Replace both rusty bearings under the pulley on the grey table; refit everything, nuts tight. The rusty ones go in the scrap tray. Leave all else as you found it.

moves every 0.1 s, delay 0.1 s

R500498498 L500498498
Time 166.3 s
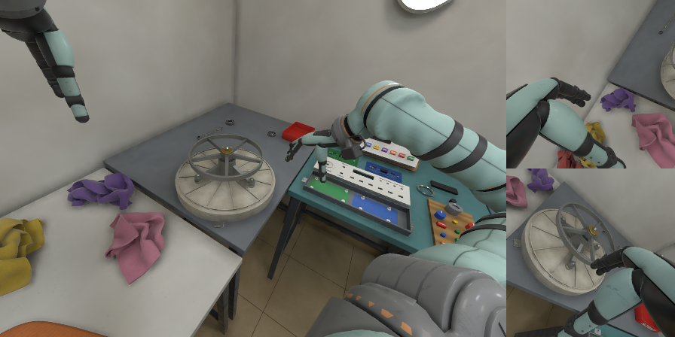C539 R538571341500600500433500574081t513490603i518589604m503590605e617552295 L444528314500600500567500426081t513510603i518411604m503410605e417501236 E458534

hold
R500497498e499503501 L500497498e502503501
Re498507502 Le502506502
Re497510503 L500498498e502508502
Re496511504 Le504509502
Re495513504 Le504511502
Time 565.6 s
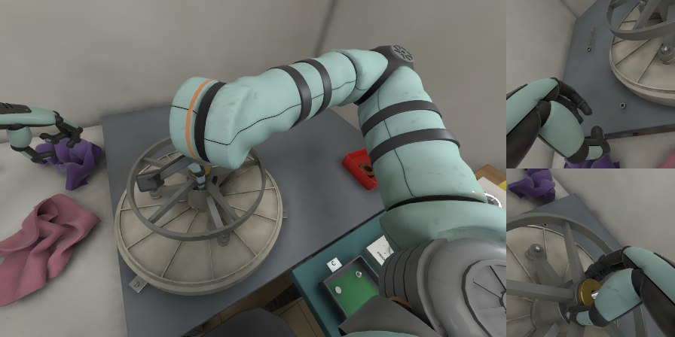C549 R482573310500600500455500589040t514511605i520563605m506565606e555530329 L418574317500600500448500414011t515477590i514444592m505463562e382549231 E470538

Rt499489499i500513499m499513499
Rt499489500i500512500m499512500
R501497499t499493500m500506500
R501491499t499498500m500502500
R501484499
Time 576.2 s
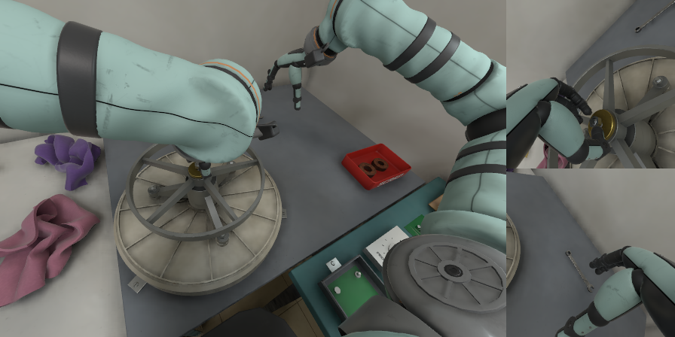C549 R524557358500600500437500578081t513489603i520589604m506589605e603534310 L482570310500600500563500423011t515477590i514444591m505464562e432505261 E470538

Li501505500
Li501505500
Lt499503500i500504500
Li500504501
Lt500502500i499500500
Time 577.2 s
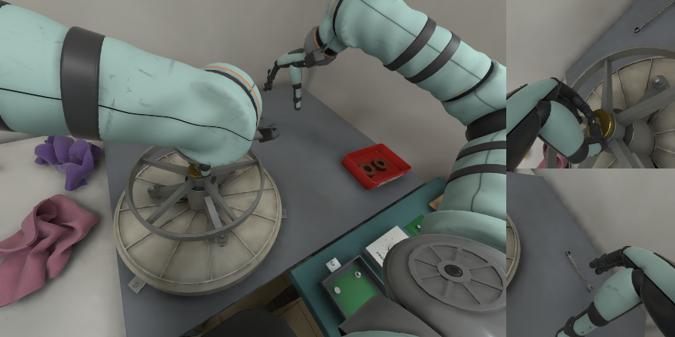C549 R523557358500600500437500578081t513489603i520589604m506589605e602534310 L482570310499600500555500416003t515473589i515451591m505464560e428507261 E470538

L500499499500559499500
L500499499500559500500m500500497
L501499500501559500500
L501499499501558499500
L501499499500558499500t500494498i500507497m500500498e501543505
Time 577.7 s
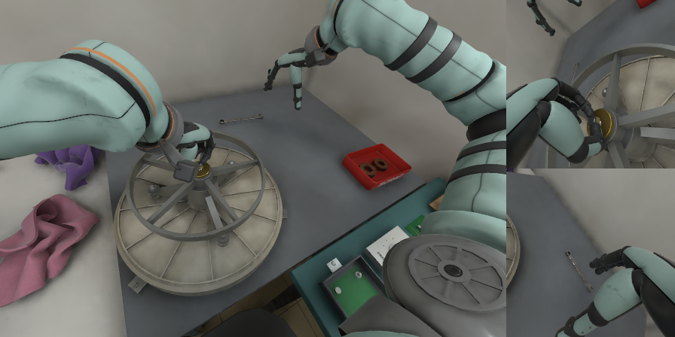C549 R524557358500600500437500578081t513489603i520589604m506589605e603534310 L483570310499600500450499413003t515473590i517451591m505463556e405535259 E470538

L501499499500559499500t500498499i500502499m500499500
L501499499500555499500t500501500i500499500m500500501
L501499499500533499500i500498500
L500498498501507499500t500502500i500498500
L499498498501477501500t499502500i500497500
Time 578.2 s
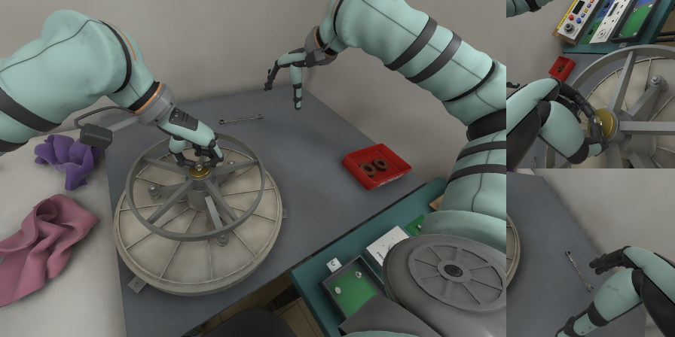C549 R524557358500600500437500578081t513489603i520589604m506589605e603534309 L483570311500600500400500491005t515474590i516450592m505463556e410549263 E470538

L498499498500453501500t499504501i500497500
L498499498500444500500t500503500i500496500m500500501e484476488
L499498498500442500500t500501500i499497500m500500504
L500498498500442499500m500500505
L500498498501442499500i499499500m500500504
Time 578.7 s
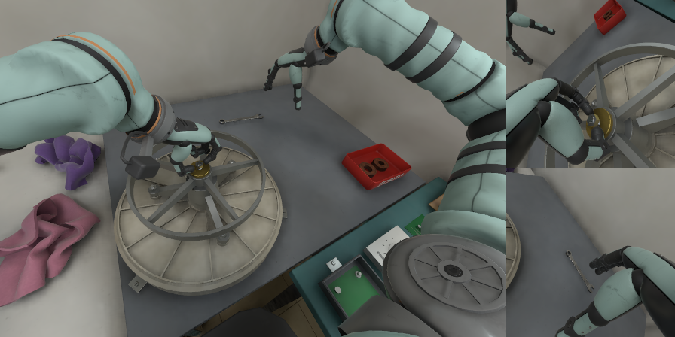C549 R524557358500600500437500578081t513489603i520589604m506589605e603534310 L483571311499600499437499422011t514478590i516445592m505464557e404538259 E470538

L500498498500441500500
L499498498500441500500t500497500i499503500m500500502
L499498497500441500500t500495500i500505500
L500498497500445501500i500505500e559461502
L500497498501466501500i500505500
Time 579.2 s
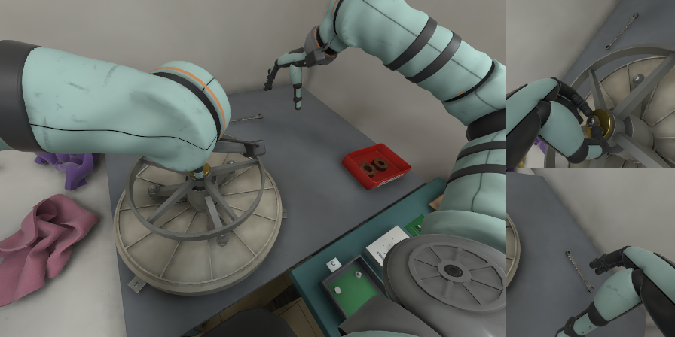C549 R524557358500600500437500578081t513489603i520589604m506589605e603534310 L482571310501600500543499410007t514475590i515447592m505464562e425509261 E470538

Lt500503500i500505500
Li501505500
L499499498499504500500t501499499i501502499
L501499498499524500500t501494498i501504497m500500498
L501499499500547500500t501490496i501507495m500500497
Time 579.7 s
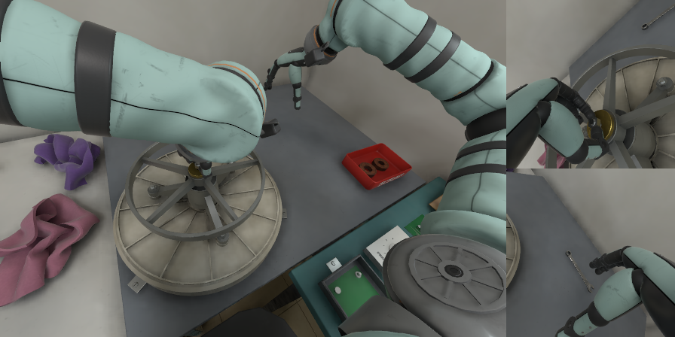C549 R524557358500600500437500578081t513489603i520589604m506589605e603534310 L482570310500600500566500425005t514476591i516452592m505464562e434504260 E470538

L500499499500557499500i501508495
L499499499500558499500t501492497i502510495m500500497
L500499499500558499500m500500497e458561494
L501499499500558500500
L501499499500558500500t500492496i502510494m500500497
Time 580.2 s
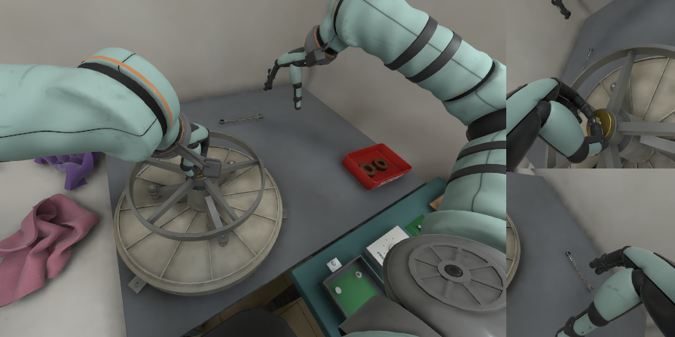C549 R524557358500600500437500578081t513489603i520589604m506589605e603534310 L483570310500600500470499404003t515473590i516452592m505464558e407530259 E470538

L501499499500559499500t500494497i501508496m500500498
L501499499500559498500t500498499i500503499m500500501
L501499499500554499500t501501500i499499500
L500499499500533499500t500501500i499498500
L500499498500507499500t500502500
